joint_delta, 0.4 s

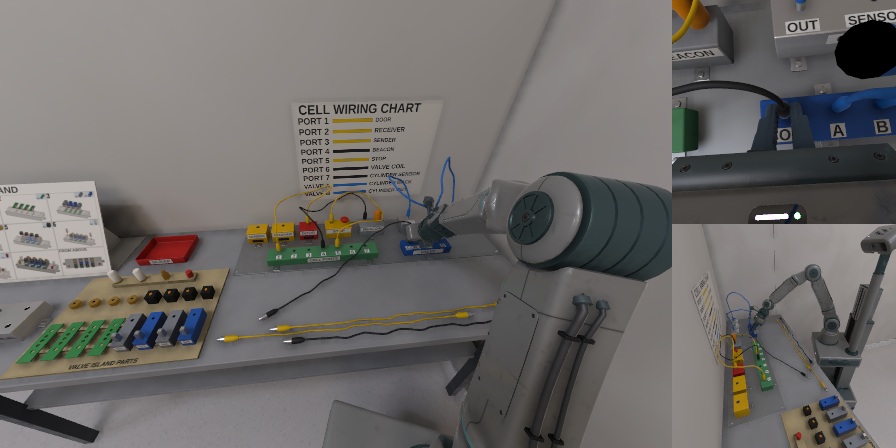R joints 10 23 14 109 24 14 -39, 651 59 58, 57 20 -80, 33 -94 0, 13. Torso joints 374. Base. Head 14 37. Camera 8 172 579, 77 20 -61, 25 -97 0

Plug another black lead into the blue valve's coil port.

R500500500500500500500510 E500500
